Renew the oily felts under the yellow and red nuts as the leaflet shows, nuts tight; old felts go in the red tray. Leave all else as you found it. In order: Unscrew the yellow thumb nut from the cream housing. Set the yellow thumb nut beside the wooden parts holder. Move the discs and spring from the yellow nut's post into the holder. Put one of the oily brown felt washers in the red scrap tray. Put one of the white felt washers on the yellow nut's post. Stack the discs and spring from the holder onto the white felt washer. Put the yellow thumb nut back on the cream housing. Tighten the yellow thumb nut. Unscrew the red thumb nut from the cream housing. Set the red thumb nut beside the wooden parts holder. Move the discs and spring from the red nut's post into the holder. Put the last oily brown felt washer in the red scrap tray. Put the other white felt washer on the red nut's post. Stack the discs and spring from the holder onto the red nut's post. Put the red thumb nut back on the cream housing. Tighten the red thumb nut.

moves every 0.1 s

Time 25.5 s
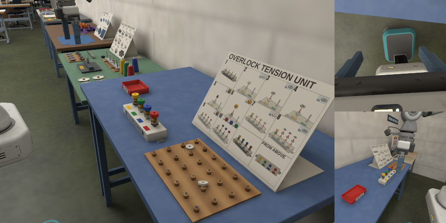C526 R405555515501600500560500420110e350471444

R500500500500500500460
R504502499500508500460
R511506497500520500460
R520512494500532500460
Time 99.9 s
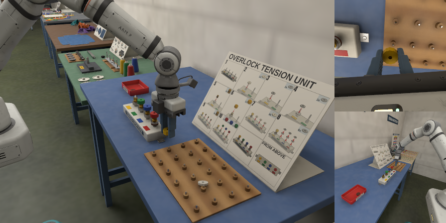C526 R499610428500600500559500419027e420503435

R485467532501457500500
R481473540501454500500
R479480544500454501500
R478486547500454501500
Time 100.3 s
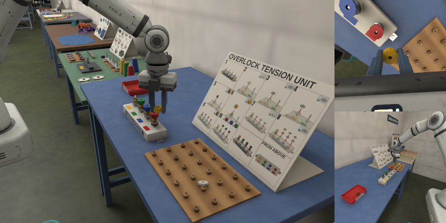C526 R490597446500600499598500482027e411493443

R478491548501453500500
R478495548501453500500
R477498548501454500500
R477500548501454501500
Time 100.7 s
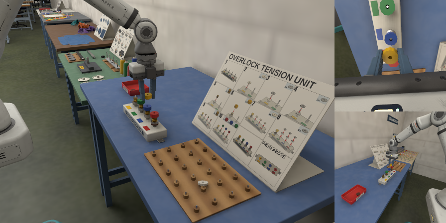C526 R480596468500600500587500550027e403489452

R478502548500454501500
R478506548501454500500
R478508547501453500500
R480510541501453500500
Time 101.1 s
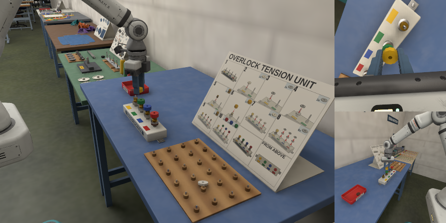C526 R471598488500600499533501594027e399487460

R484512534501455500500
R489513524501462501500
R493512514501471501500
R497509506501484500500
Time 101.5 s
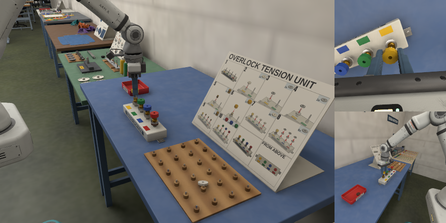C526 R466604497499600500482500598027e399489466

R499505502
R500502500
hold
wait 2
R500501500
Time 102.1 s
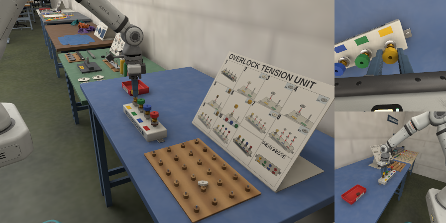C526 R466605498500600500481500598027e400489466

R500502500
R500503500
R500503500
R500503500
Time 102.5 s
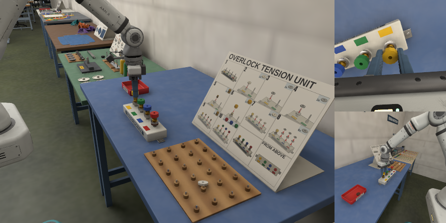C526 R467606498500600500481500598027e400490467

R500503500
hold
hold
hold
R500503500
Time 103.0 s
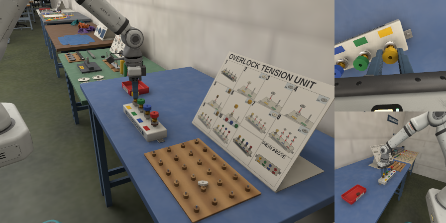C526 R467607498500600500481500598027e401490467

R500505500500503500500
R500504500499522500500
R500501500499543500500
R500501500499554500500
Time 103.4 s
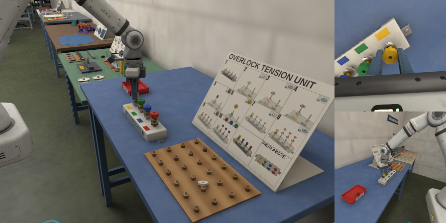C526 R467608498500600500513500599027e401491467

R500501500499555500500
R500501500499555500500
R500501500499555500500
R500501500499556500500
